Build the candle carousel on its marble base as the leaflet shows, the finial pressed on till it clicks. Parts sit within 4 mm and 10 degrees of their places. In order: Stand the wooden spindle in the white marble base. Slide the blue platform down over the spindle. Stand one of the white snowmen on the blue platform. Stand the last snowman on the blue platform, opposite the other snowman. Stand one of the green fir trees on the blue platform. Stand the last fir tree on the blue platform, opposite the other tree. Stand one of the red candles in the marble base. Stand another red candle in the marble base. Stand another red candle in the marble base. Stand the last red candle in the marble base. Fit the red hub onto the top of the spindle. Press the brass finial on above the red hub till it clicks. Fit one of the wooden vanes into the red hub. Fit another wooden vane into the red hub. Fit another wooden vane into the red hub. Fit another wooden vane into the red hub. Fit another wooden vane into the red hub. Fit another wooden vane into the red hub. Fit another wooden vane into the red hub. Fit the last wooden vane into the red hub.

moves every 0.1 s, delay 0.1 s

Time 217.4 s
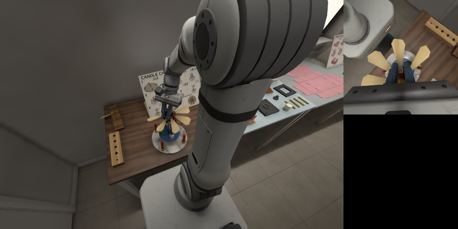C551 R493621341483592464409500542015e521515288

R471491514502509499500
R455502522502513498500
R447511527502514498500
R445517528502514499500
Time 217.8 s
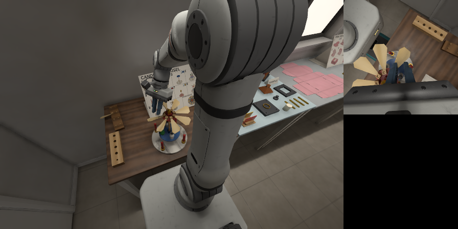C551 R479619348481593468416501554015e519515290

R445522528502515500500
R447526528502515500500
R448529527501514500500
R449531527501514500500
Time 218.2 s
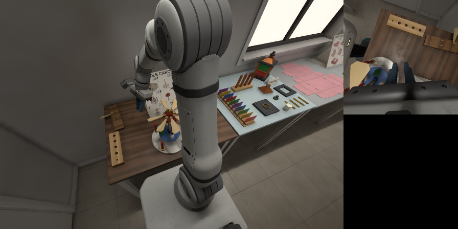C551 R456628359477594475429502571015e509520305

R450533527502514500500
R451534526502515501500
R452536526501515501500
R452536526501512501500
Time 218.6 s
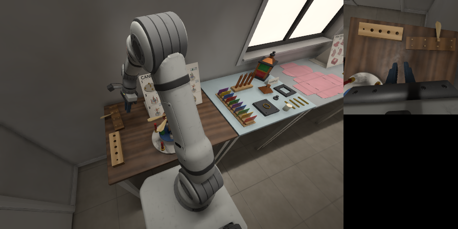C551 R434643370473594481446501584015e495529319

R452536525501507501500
R452535524
R452534525
R453530524
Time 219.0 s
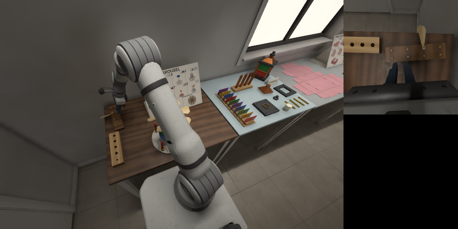C551 R413658381471594484453501588015e480544331

R456525521
R464518517
R473512513
R483507508
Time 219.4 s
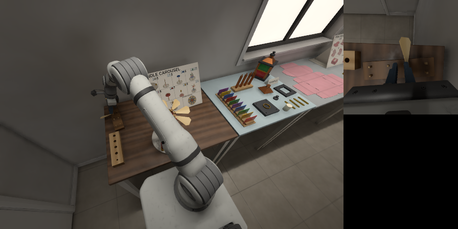C551 R396668389471594484453501588015e468562339

R493503503501501500500
hold
hold
hold
